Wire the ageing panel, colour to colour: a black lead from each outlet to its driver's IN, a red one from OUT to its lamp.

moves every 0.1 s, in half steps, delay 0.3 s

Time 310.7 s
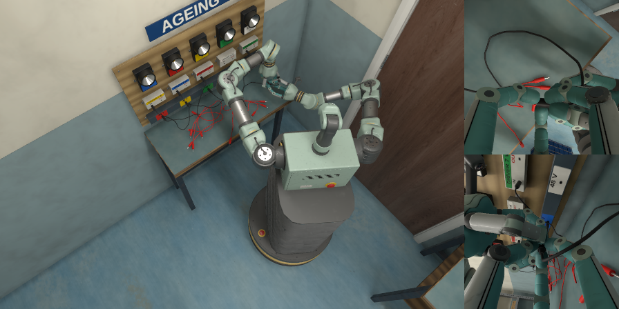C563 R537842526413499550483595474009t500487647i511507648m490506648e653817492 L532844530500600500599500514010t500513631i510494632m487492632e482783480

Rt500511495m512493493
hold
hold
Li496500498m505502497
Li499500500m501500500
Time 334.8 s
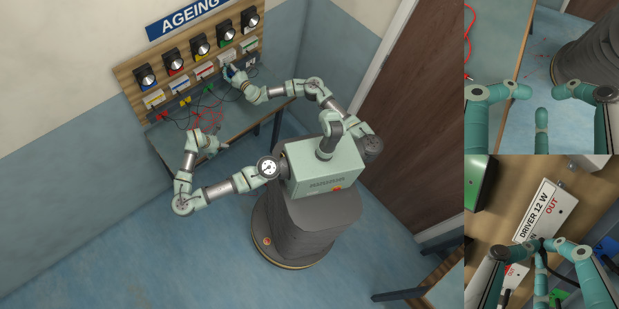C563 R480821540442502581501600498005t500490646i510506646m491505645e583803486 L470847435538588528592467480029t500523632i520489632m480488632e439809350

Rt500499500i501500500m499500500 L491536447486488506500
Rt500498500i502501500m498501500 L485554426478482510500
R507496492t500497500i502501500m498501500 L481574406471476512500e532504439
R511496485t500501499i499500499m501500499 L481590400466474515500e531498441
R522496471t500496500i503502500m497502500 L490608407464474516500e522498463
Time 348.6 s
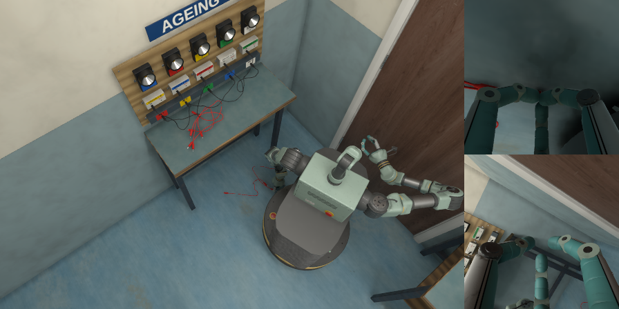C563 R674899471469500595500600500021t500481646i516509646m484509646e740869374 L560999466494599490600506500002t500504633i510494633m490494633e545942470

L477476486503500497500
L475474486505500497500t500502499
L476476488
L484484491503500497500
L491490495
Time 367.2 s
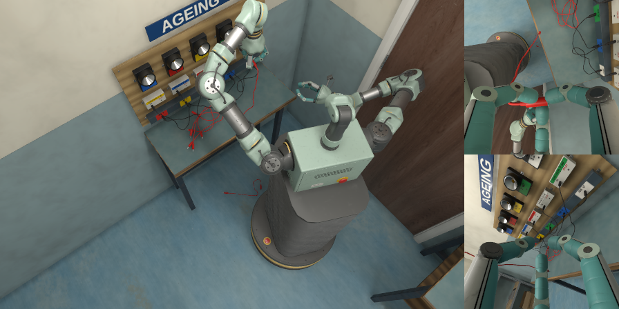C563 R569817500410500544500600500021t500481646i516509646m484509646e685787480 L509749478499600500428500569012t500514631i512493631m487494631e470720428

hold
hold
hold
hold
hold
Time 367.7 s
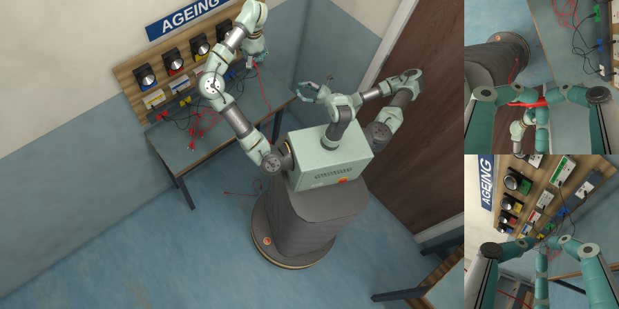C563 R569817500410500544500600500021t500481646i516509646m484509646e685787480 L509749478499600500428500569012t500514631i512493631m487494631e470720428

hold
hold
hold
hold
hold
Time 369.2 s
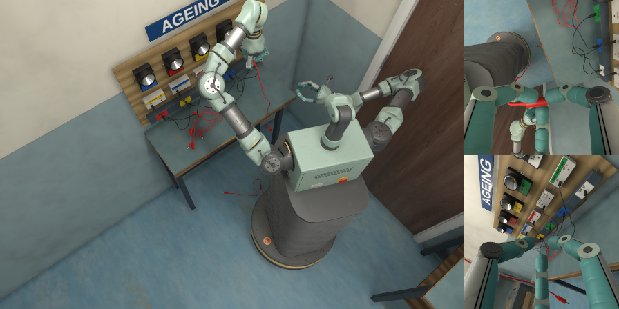C563 R569817500410500544500600500021t500481646i516509646m484509646e685787480 L509749478499600500428500569012t500514631i512493631m487494631e470720428

hold
hold
hold
hold
hold
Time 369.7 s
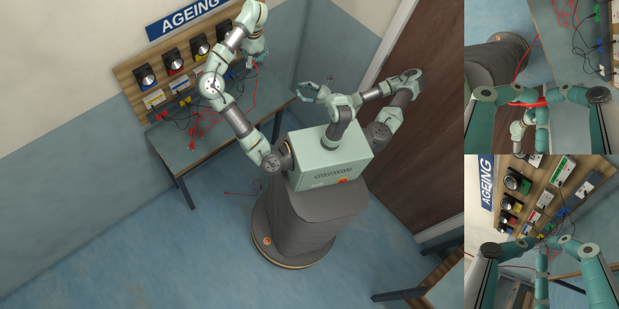C563 R569817500410500544500600500021t500481646i516509646m484509646e685787480 L509749478499600500428500569012t500514631i512493631m487494631e470720428

Li495498498m506503496
hold
hold
Lm507503496
hold
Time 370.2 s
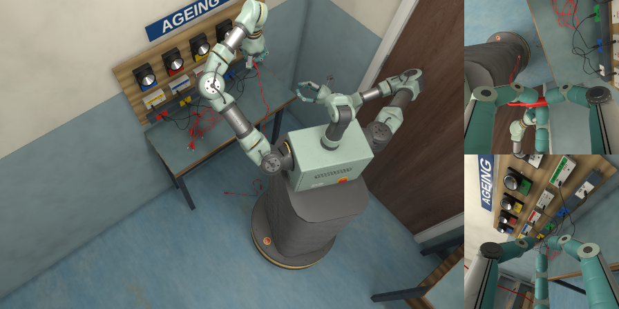C563 R569817500410500544500600500021t500481646i516509646m484509646e685787480 L509749478499600500428500569012t500514631i512493631m487493631e470720428

hold
hold
hold
Lt500499499
hold
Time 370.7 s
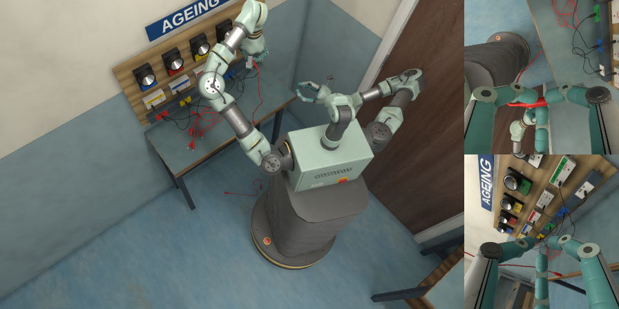C563 R569817500410500544500600500021t500481646i516509646m484509646e685787480 L509749478499600500428500569012t500513631i512493631m487493631e470720428

hold
Li495499497
Lt500499499i496503496m506503496
hold
Li496503497m506503497
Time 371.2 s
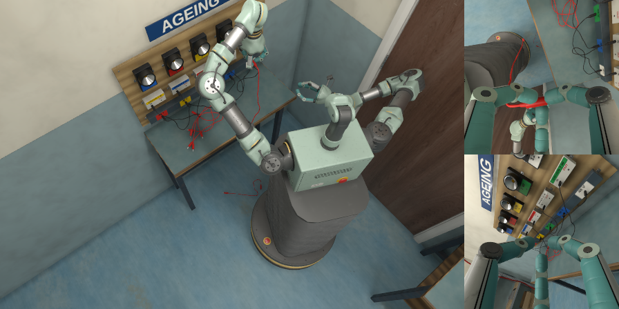C563 R569817500410500544500600500021t500481646i516509646m484509646e685787480 L509749478499600500428500569012t500513630i512492631m487493631e470720428

Li496501498
Li496500498
Li496499498
hold
Li495499498
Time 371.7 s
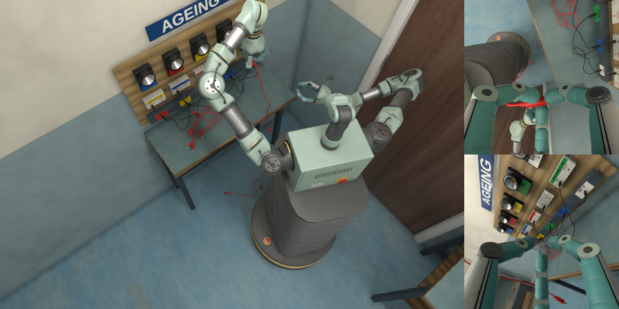C563 R569817500410500544500600500021t500481646i516509646m484509646e685787480 L509749478499600500428500569011t500513630i512495630m487493631e470720428

hold
hold
hold
hold
hold
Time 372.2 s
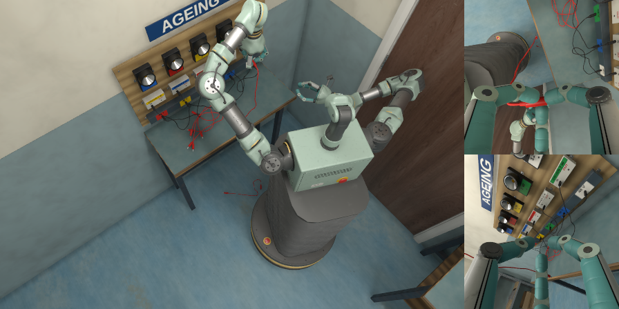C563 R569817500410500544500600500021t500481646i516509646m484509646e685787480 L509749478499600500428500569011t500513630i512495631m487493631e470720428

Li495498498m505504496
hold
hold
hold
hold
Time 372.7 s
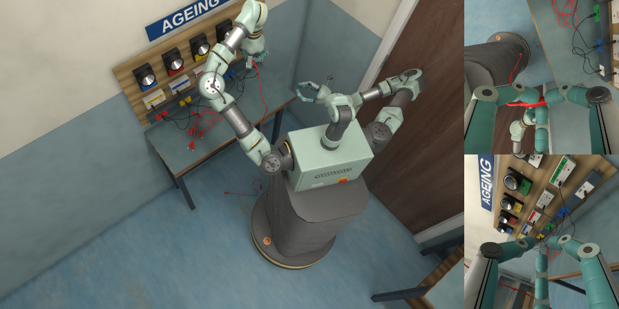C563 R569817500410500544500600500021t500481646i516509646m484509646e685787480 L509749478499600500428500569011t500513630i512495631m487493632e470720428

hold
hold
hold
hold
hold
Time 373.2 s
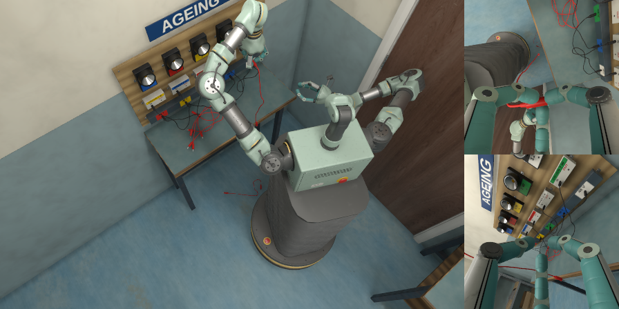C563 R569817500410500544500600500021t500481646i516509646m484509646e685787480 L509749478499600500428500569011t500513630i511494631m487494632e470720428

hold
hold
hold
hold
hold
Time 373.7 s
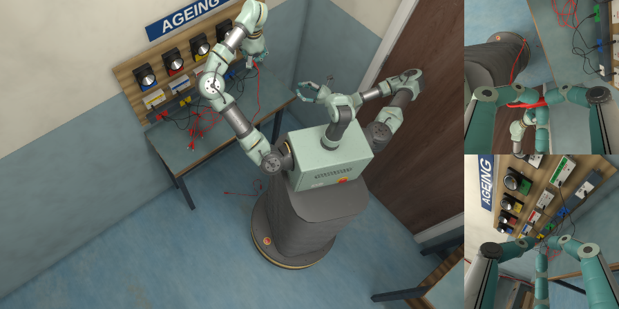C563 R569817500410500544500600500021t500481646i516509646m484509646e685787480 L509749478499600500428500569011t500513630i511494631m487494632e470720428

hold
hold
hold
hold
Lt500499500i496498498m506504495
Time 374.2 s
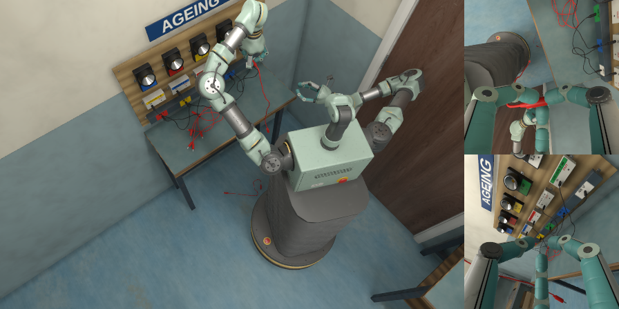C563 R569817500410500544500600500021t500481646i516509646m484509646e685787480 L509749478499600500428500569011t500513630i511494631m487494632e470720428

hold
hold
hold
hold
hold
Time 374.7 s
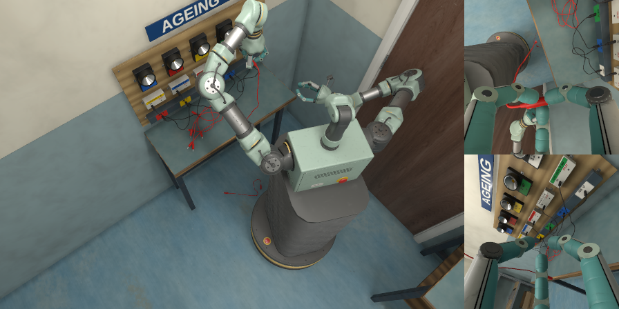C563 R569817500410500544500600500021t500481646i516509646m484509646e685787480 L509749478499600500428500569011t500513631i511493631m486494631e470720428

hold
hold
hold
hold
hold
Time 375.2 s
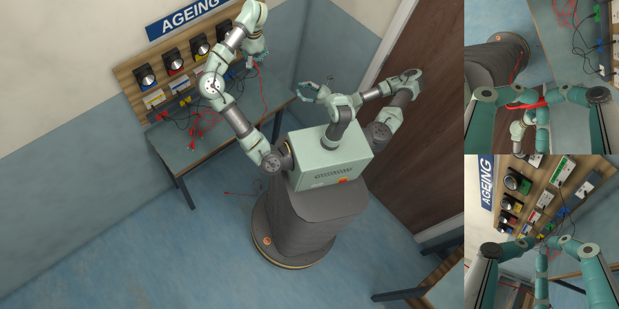C563 R569817500410500544500600500021t500481646i516509646m484509646e685787480 L509749478499600500428500569012t500513631i511493631m486494631e470720428

hold
hold
hold
hold
hold
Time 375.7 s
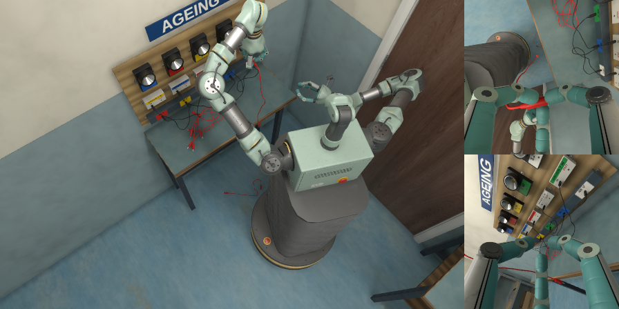C563 R569817500410500544500600500021t500481646i516509646m484509646e685787480 L509749478499600500428500569012t500513631i511493631m486494631e470720428

hold
hold
hold
hold
hold
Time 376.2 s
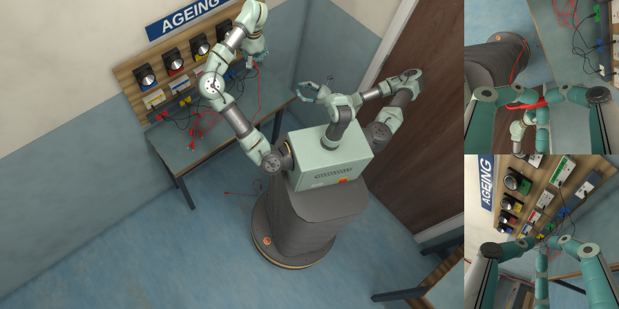C563 R569817500410500544500600500021t500481646i516509646m484509646e685787480 L509749478499600500428500569012t500513631i511493631m486494631e470720428

hold
hold
Lt500498499i497500498m507503496
hold
hold
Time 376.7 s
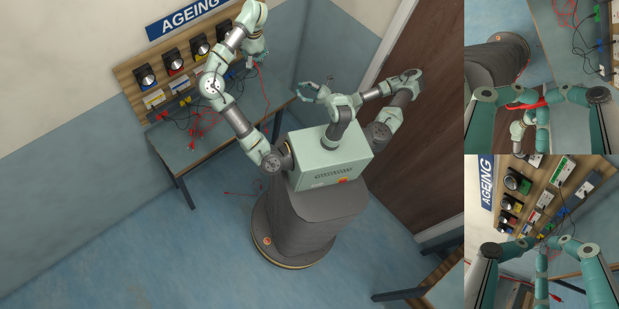C563 R569817500410500544500600500021t500481646i516509646m484509646e685787480 L509749478499600500428500569012t500513631i511493631m486494631e470720428

hold
hold
hold
hold
hold
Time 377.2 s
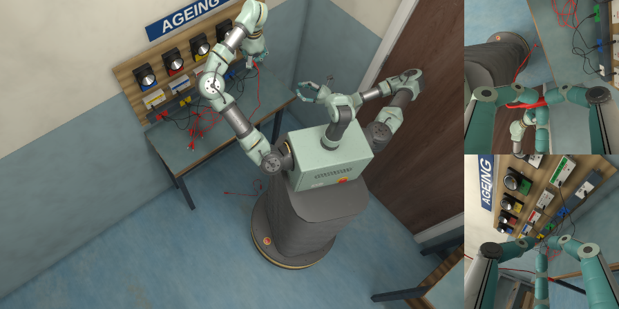C563 R569817500410500544500600500021t500481646i516509646m484509646e685787480 L509749478499600500428500569011t500513631i512493631m487494631e470720428

hold
hold
hold
hold
hold
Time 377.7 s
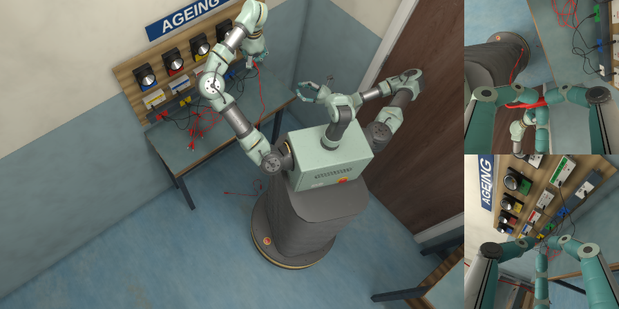C563 R569817500410500544500600500021t500481646i516509646m484509646e685787480 L509749478499600500428500569011t500513631i512493631m487494631e470720428

hold
hold
hold
hold
hold
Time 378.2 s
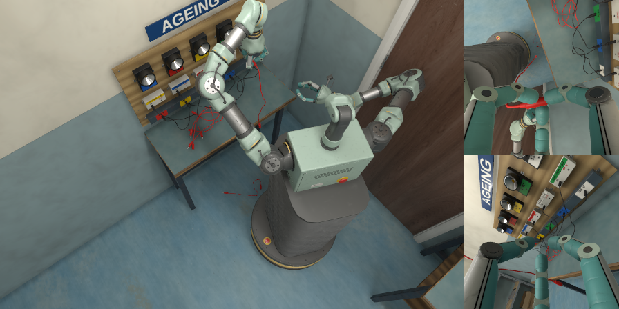C563 R569817500410500544500600500021t500481646i516509646m484509646e685787480 L509749478499600500428500569011t500513631i512493631m487494631e470720428

hold
hold
hold
hold
hold
